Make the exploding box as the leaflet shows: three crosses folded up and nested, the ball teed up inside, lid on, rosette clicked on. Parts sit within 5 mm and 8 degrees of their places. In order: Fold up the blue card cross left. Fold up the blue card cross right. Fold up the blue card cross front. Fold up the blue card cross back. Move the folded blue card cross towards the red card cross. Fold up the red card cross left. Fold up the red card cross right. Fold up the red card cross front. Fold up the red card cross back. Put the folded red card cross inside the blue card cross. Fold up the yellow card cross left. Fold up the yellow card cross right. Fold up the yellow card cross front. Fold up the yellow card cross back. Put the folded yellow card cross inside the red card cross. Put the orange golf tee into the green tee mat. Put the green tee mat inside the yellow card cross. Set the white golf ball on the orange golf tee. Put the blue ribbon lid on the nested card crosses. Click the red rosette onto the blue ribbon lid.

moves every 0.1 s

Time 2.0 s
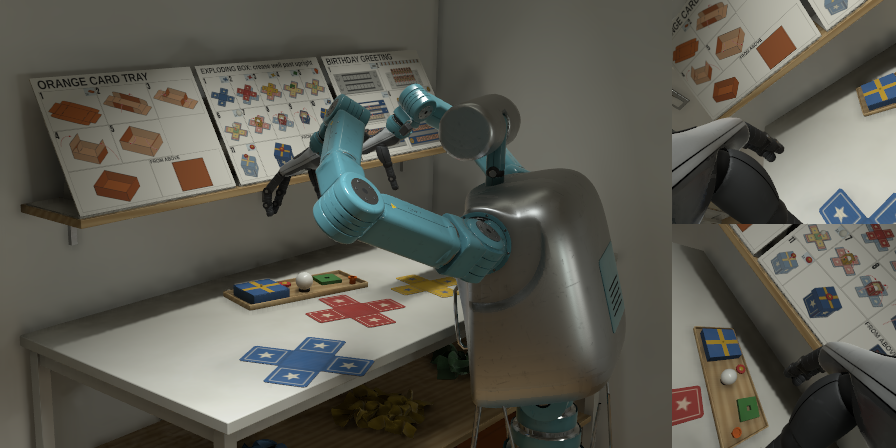C513 R522615835500600500407500538096t515488623i521606624m504606625e590595877 L483609733500600500593500462096t515512623i521394624m504394625e506590656

hold
R501497500 L500497500
R501491499e495501499 L501491500e495501504
R501483499e492499498 L502483499500500501500e493499507
R501477499500500501500e492494497 L502478499e494494508
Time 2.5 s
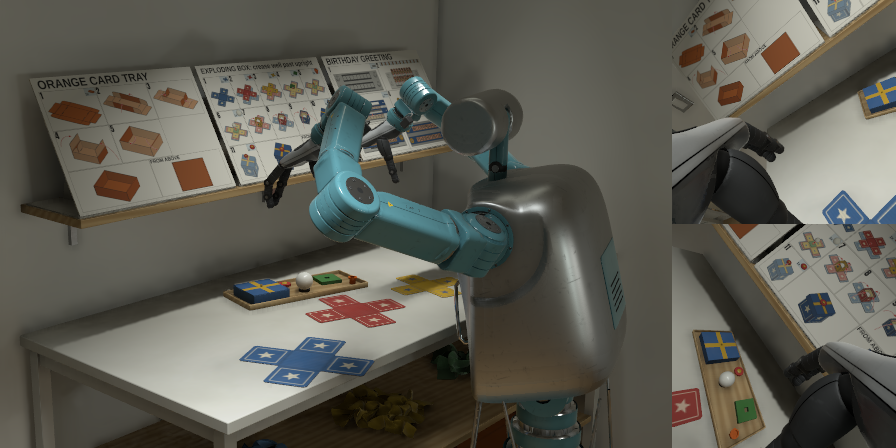C513 R522610835500600500407500538096t515488623i521606624m504606625e588594876 L483604733499600500593501462096t515512623i521394624m504394625e504590658

R502474500e495489496 L502474499e497489508
R501480500e497489496 L500480500e499489505
R500483500e497489496 L499482500e500488504
R499481500e499486496 L500481500e501486504
R500480500e499486495 L501480500e501487504
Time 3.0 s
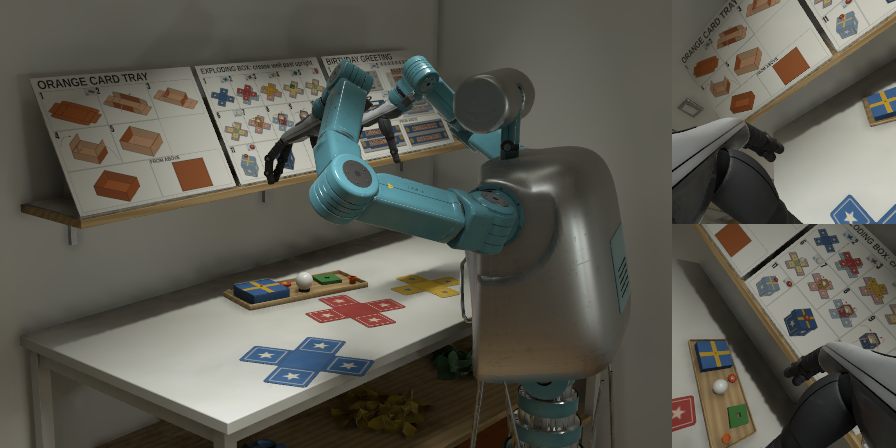C513 R523599835499600500407499538096t515488623i521606624m504606625e587588874 L484593733499600500593501462096t515512623i521394624m504394625e504583661

R500484500e499489496 L500484501e501489503
R499486500e499490497 L498486501e500490503
R499483500e498488496 L499483500e500488504
R500482500e498487495 L500482500e500488505
R499483501e497489495 L499482500e499489505
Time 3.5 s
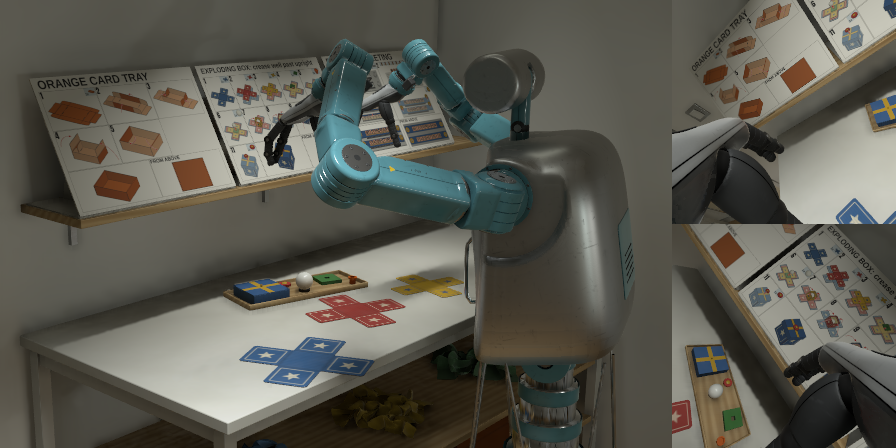C513 R523589835499600500407499538096t515488623i521606624m504606625e586582872 L483583733499600500593501462096t515512623i521394624m504394625e504577663

R498486501500500499500e497491495 L498486501e500492506
R498492501e497496496 L499492501500500499500e499497505
Re497502498 L499498500e498502504
hold
hold
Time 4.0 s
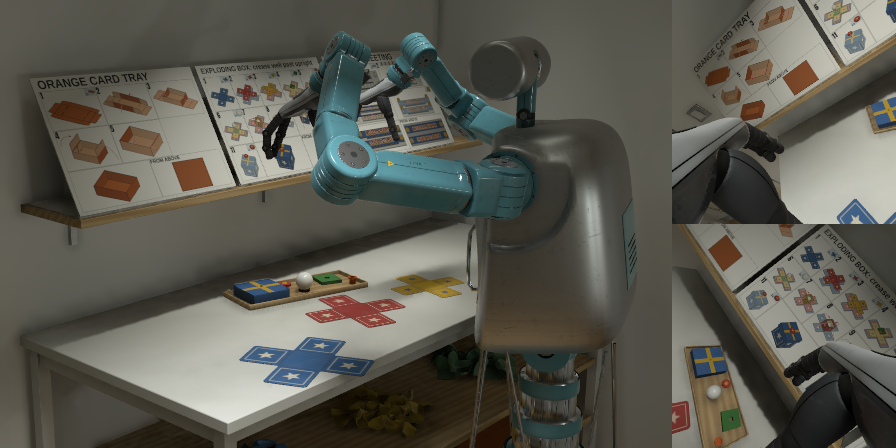C513 R522586836500600500407500538096t515488623i521606624m504606625e584580871 L482580733500600500593500462096t515512623i521394624m504394625e504576666

hold
hold
Lt500501500i500499500
Lt500506498i500493497m500496498
Lt500514493i500485492m500489494
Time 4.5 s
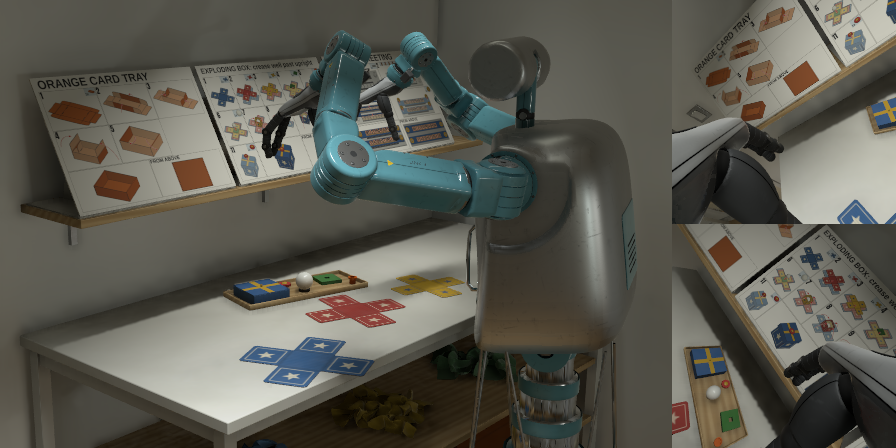C513 R522586836500600500407500538096t515488623i521606624m504606625e584580870 L483580733500600500593500462096t515515622i521392623m504392624e504576666

Lt502519488i500481488m500483489
Lt503518486i500482486m500484487
R500500500 Lt500511490i500488490
Lt500506494i500493493m500492493
Lt497502498
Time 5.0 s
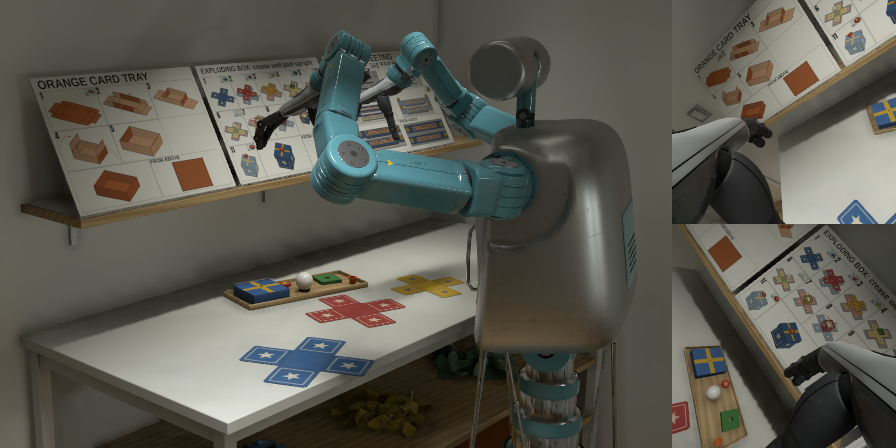C513 R522586835500600500407500538096t515488623i521606624m504606625e584580870 L483580733500600500593500462096t517536607i521371608m504372609e504576666

Lt499501499
Rt500499500i500501500
Rt500494498i500507497m500504498 Lm500499500
Rt500486493i500516491m500512493
Rt500481488i500520487m500518488
Rt502482486i500518487m500519486
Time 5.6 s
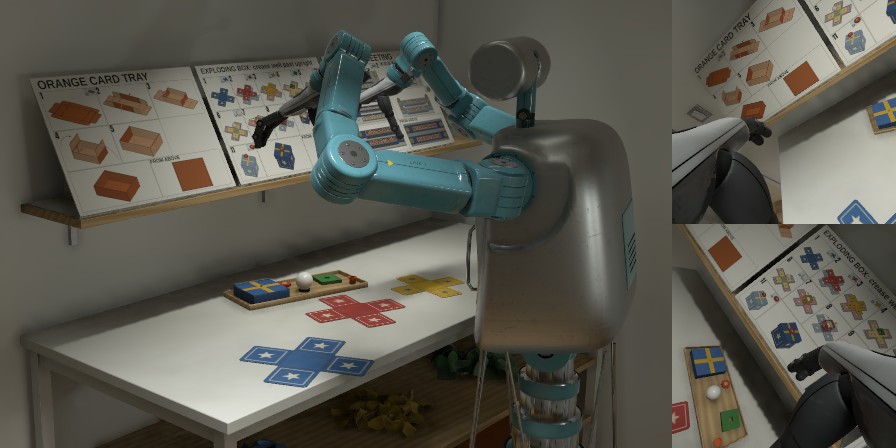C513 R522586835500600500407500538096t515475617i521619618m504617619e584580870 L483580733500600500593500462096t516536607i521370607m504369608e504576666

Rt502488490i500512489
Rt500494494i500506493m500507494
Rt497498498
Rt498500499
R500503499500499500500t500505504i500495504m500495504 L501504501502503501500t500495504i500507505m500505504
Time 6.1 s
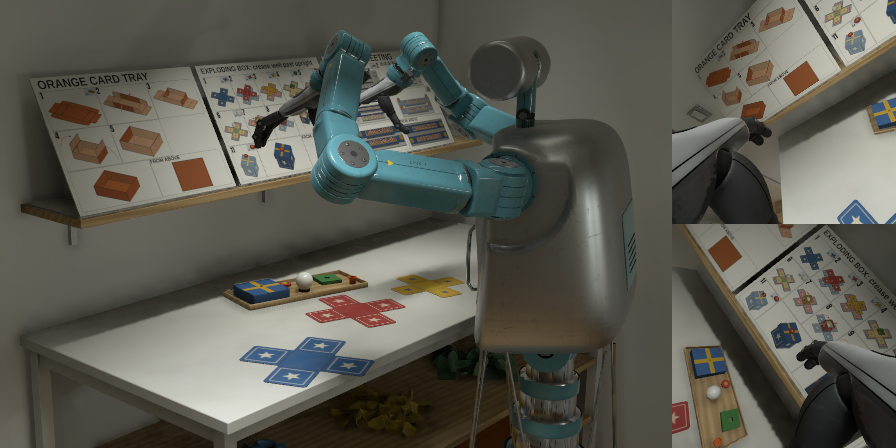C513 R522586835500600500407500538096t514464607i521630607m504631608e584580870 L483580733500600500593500462096t516536607i521370607m504369608e504576666

R502510497501496500500e508500504 L503514504505508502500t500489509i500512510m500511509e505512483
R503516495502492500500t500504504i500495504m500495504e515500507 L505521505508512503500t500488509i500513510m500512510e508519475
R504521494502490500500t500503503i500496504m500495504e517502508 L507524505509514504500t500491507i500513509m500512509e511523472
R504524493501488500500i500496503e516507508 L506524505510515505500t500494504i500514508m500513508
R505526493501487500500t500503502e514512507 L505524505510515504500t500496503i500513507m500513507
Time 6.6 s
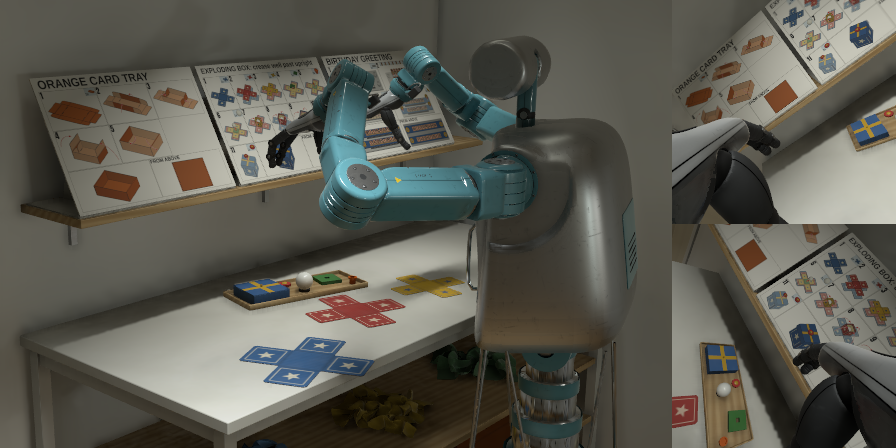C513 R523595833500600503403499524096t515470612i521623613m504623615e591581874 L485590736495599515582512444096t516523617i521388621m504386621e508585654

R505526493502487500500t500501500e513512506 L505523505510515504500t500496502i500512505m500513504
R505525493502488500500t500507504i500494503m500497501e512511505 L506522504510515504500t500495502i500512502m500512502
R504525493502488499500t500501501i500501500m501500500e508515504 L506522504511515504500t500492504i500510501m500511501
R504525493502488499500t500505503i500497502m500497501e506519503 L505523505511515504500t500490504i500510499m500512500
R504525493502487500500t500497498i500503499m500501500 L505523505510515504500t500489504i500504500m500504500
